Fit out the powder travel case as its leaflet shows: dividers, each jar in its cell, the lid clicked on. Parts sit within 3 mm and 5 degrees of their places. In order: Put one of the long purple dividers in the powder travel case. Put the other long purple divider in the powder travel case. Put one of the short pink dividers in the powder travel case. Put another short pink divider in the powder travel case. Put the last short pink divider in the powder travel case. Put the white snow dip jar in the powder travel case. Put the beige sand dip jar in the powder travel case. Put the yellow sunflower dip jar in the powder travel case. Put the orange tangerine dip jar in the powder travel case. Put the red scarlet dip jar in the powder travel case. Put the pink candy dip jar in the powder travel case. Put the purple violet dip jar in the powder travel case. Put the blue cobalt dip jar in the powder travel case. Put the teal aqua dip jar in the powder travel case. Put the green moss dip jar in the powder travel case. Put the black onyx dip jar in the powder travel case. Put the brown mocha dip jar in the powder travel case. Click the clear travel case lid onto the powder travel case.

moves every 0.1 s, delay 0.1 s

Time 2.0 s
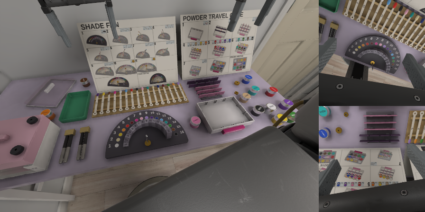C552 R568540363500600500408500460110e591474304 L453539337500600500592500540110e440473263

hold
R500498500 L500498500
R500495500e500495500 L500495500e500495500
R500489500e501489500 L500490500e500489500
R500484499e501484500 L500484499e499483500
R500480499e500480500 L500480499e500480500
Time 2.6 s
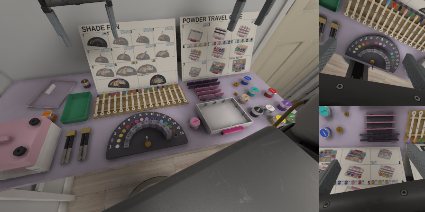C552 R568539363500600500408500460110e591475303 L453539337500600500591500540110e441474263

R500476500e498478500 L500476500e501479500
R499473500e496476499 L499473500e502478499
R499476500e497477499 L499475500e501478499
R500477500e499478499 L500477499e501479500
R500480500e501480500 L500480500e500479500
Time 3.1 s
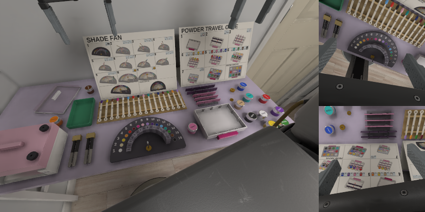C552 R567538363500600500409500460110e590474303 L453537337500600500591500540110e441474263

R500480500e501479500 L500480500e500479500
R500479500e500479500 L500479500e500479500
R500478499e500479500 L500479500e500479500
R500478499e500479500 L499479499e500479500
R500479500e501479500 L500479499e499479500
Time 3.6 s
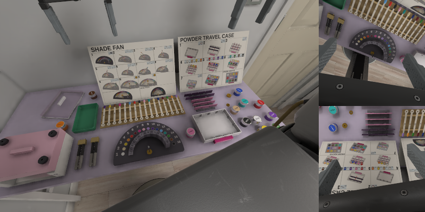C552 R568538363500600500408500460110e590474303 L453537337500600500592500540110e441474263

R500479500e500479500 L500478500e500478500
R500479500e500479500 L500478500e500479500
R500480500e501479500 L500480500e500479500
R499478500e500478500 L500479500e500479500
R499478499e500479500 L499479500e500479500
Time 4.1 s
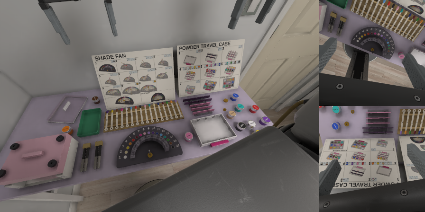C552 R568538363500600500409500460110e590474303 L453537337500600500591500540110e441474263

R500479499e501479500 L500479500e500479500
R500479500e500479500 L500478500e500478500
R500478500e500478500 L500478499e500478500
R500479500e500479500 L500479499e499479500
R500480500e501480500 L500481500e499479500
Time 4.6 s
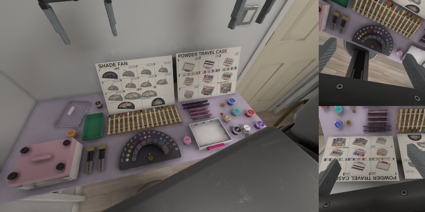C552 R568538363500600500408500460110e589474303 L453537337500600500592500540110e441474263

R500483500e504481501 L499483500e499480501
R500489500e505486502 L499488500e498483501
R500494500e503492501 L500493500e498490501
hold
hold
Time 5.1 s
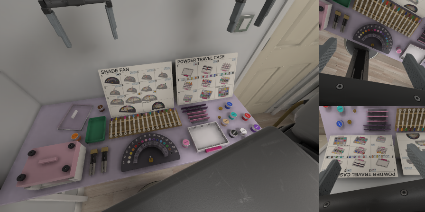C552 R568540363500600500409500460110e591474304 L453539337500600500592500540110e440473263

hold
hold
B499500499
B490500492
B476500481
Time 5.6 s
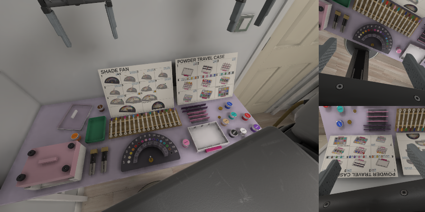C552 R568540363500600500408500460110e591474304 L453539337500600500592500540110e440473263

L503498496 B461501469
R506496491 L506496492 B453502462
B454502462
B462501470
R495501504 B477500483
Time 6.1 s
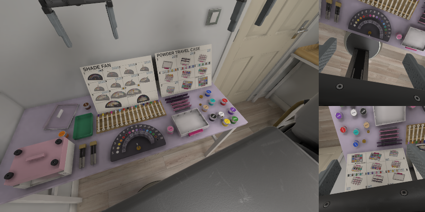C552 R568539363499600500408500460110e587474308 L453538337499600500592500540110e437474266

L491504508
R491503510
hold
hold
hold
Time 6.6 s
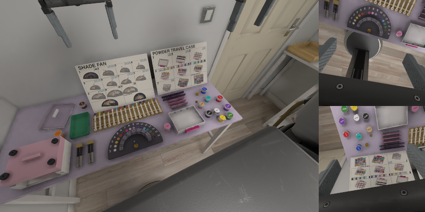C553 R568540363500600499409500460110e592474302 L453540337500600499592500540110e442473261

hold
hold
hold
hold
hold
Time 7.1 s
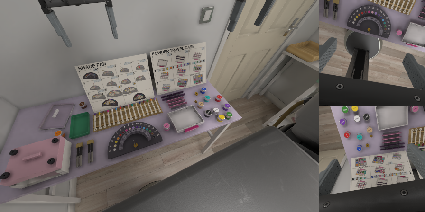C552 R568540363500600500409500460110e591474303 L453539337500600500592500540110e441473263

R508512493500497500496e511502495
R514527488500494500490e524508492
R521542485500491500500
R525551483500489500493
R527555482500488501500
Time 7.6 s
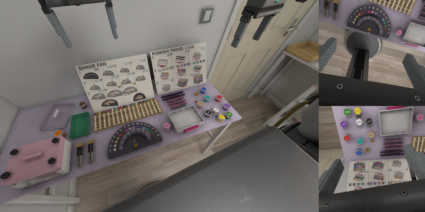C552 R574553359500600500413500451094e600478302 L453539337500600500592500540110e441473263

R527556481500488501493e542531494
R526555480500488500500e536530494
R526555479500488499494
R526555479500488500500
R526554481500488500493e526530492
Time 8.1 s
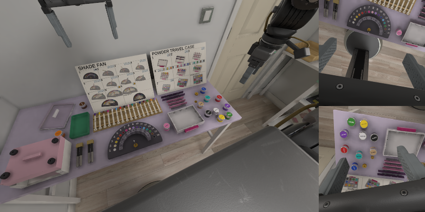C552 R588583348500600500426500433080e622495300 L453539337500600500592500540110e441473263

R527555481500488500500e521526492
R527554480500488499493e522530492
R525554480501488499500e521532492
R525555481501488499492e517529493
R522558484500486500500e513529499
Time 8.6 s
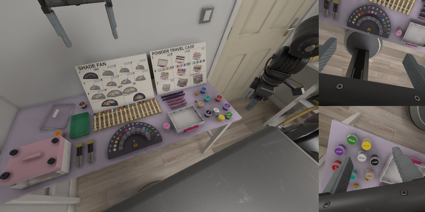C552 R602612338500600500443500418060e635512295 L453539337500600500592500540110e440473263

R515559491500484500491
R496553507500483499500
R478542520500483499496
R475525521500488500500
R483510515500494500500
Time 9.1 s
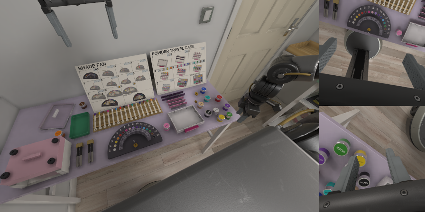C552 R601639339499600500469500405045e639536302 L453539337500600500592500540110e440473263

R488502510501497499500
R489501508501497499500
R488501509500497500500
R488502510500498500500e494525509
R488503510500498500500e492516512
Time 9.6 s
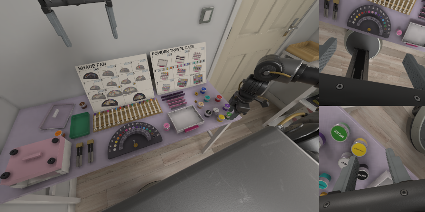C552 R595641345499600500476500403045e638555307 L453539337500600500592500540110e440473263

R488502510500497500500e492507513
R487502509500497500496e491506514
R483501513500496500500e488505518
R480502516500496500500e485505521
R479502518501495500500e483501523
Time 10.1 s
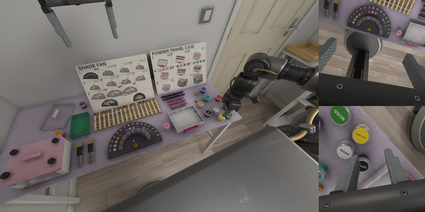C552 R587642351499600500482500402041e633561314 L453539337500600500592500540110e440473263

R480503518501495499500e483501522
R475503522500494500496e477505526
R463505530500492500500e466506535
R453506538500489500495e456499542
R449506541500488500500e450491543
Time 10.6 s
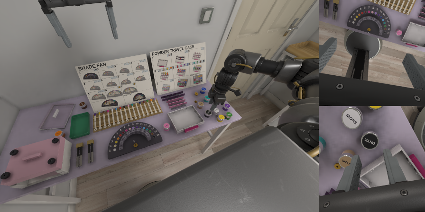C552 R572645364499600500494500400032e621563328 L453539337500600500592500540110e440473263

R449506542500489500496e445485541
R450506542501489500500e441483537
R450506542501488500496e436486533
R450506541501488500500e434490526
R451507540501489500496
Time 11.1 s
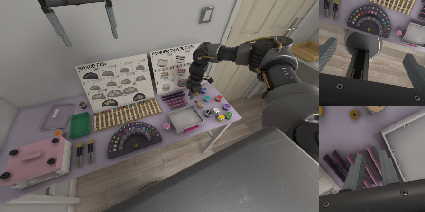C552 R546648387500600499515499401024e591556349 L453539337500600500592500540110e440473263

R451507541501489500500
R455508536500490500500
R463506528500492500500
R476505517501495500500
R490503507
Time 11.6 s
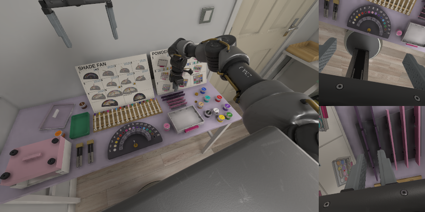C552 R524651405500600500532500405020e554559355 L453539337500600500592500540110e441473263

R498502501500499500497
R502501500500500500497
hold
hold
R499500499
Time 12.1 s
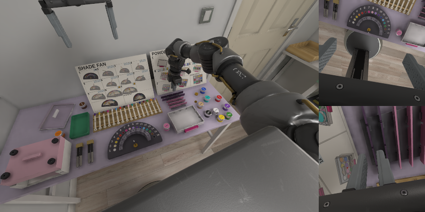C552 R522652406500600500533500406017e548560355 L453539337500600500592500540110e440473263

hold
hold
hold
R500518500
R499534499
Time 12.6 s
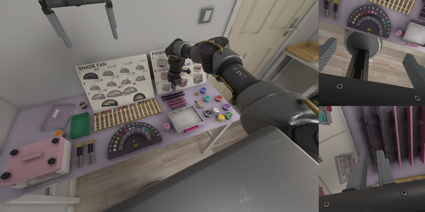C552 R522652407500600500533500406017e548560355 L453539337500600500592500540110e440473263

R499533498
R499520500
R500511500
R500508499
R500504500
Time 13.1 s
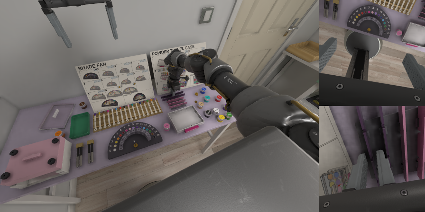C552 R522665406500600500533500406017e542570353 L453539337500600500592500540110e440473263

hold
hold
R500500500500500500483
hold
hold
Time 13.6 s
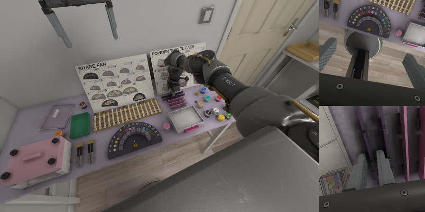C552 R522666406500600500533500406011e542571353 L453539337500600500592500540110e440473263

hold
R500498500
R500488500
R501478497
R504472485
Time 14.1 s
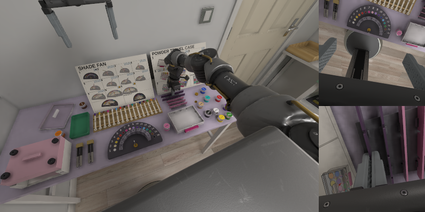C552 R522663406500600500533500406002e543569353 L453539337500600500592500540110e440473263

R509473471499499501500
R514480458499499502500
R517491448499499502500
R518498443499498502500e555496492
R517501443498498502500
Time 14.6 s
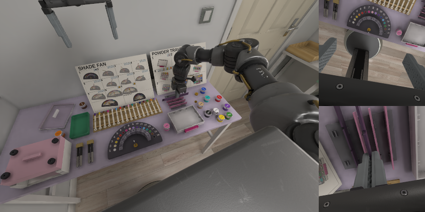C552 R528653387498600501535501406002e571560354 L453539337500600500592500540110e440473263

R516503443
R516506446498499501500
R513509458
R509511472499499501500
R504508486
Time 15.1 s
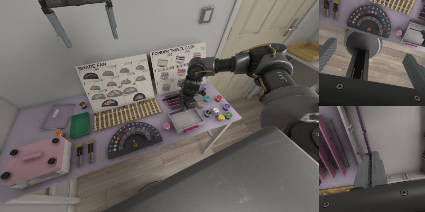C552 R535655362496600499537501407002e591561348 L453539337500600500592500540110e440473263

R501504495
hold
hold
R500503499
R501505500
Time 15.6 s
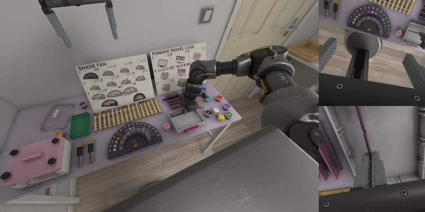C552 R536657359496600499537501407002e593563347 L453539337500600500592500540110e440473263

R501505500
R501503501500501500500
R501503500500501498500
R501505500501500497500
R500508500501500497500
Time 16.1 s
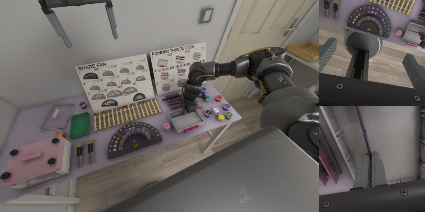C552 R537659360497600499536500407002e592564347 L453539337500600500592500540110e440473263

R500510500501500498500
R500510500
R500508500
R500504500
hold
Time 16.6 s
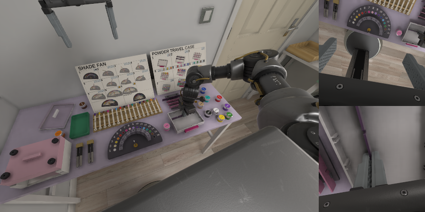C552 R537664360499600500537500407002e589567348 L453539337500600500592500540110e440473263

hold
hold
R500501499500500500516
hold
hold
hold
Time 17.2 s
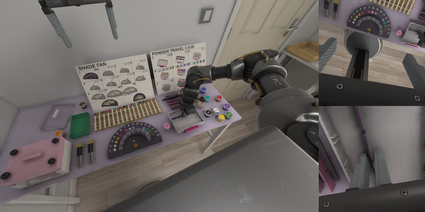C552 R537664359499600500536500407017e589567348 L453539337500600500592500540110e440473263

hold
hold
R500493500
R500481500
R496476511e497482504
R490482530
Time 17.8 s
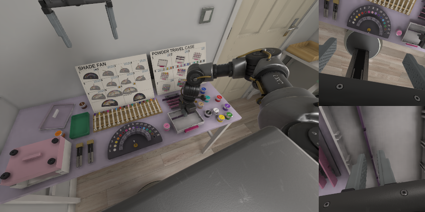C552 R536659360499600500536501407018e590565348 L453539337500600500592500540110e440473263

R485489546499501499500
R483495554499502499500
R481499558
R481501557501501500500
R484502550501501500500
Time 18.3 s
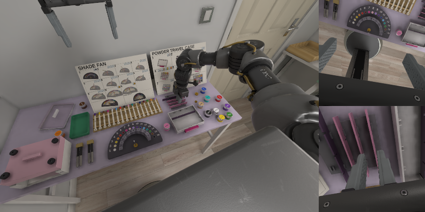C552 R529655385500600499535499406018e576561353 L453539337500600500592500540110e441473263

R488504539501501500500
R493504525
R497502511
hold
hold
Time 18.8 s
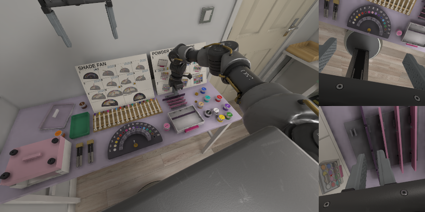C552 R524657400500600499534499406018e557563355 L453539337500600500592500540110e441473263

R500500499
hold
hold
hold
R500500499
hold
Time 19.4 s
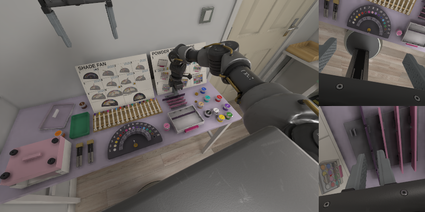C552 R524657400500600500534500406018e557563355 L453539337500600500592500540110e441473263

hold
hold
R500509501
R500518501500501500500
R499519500
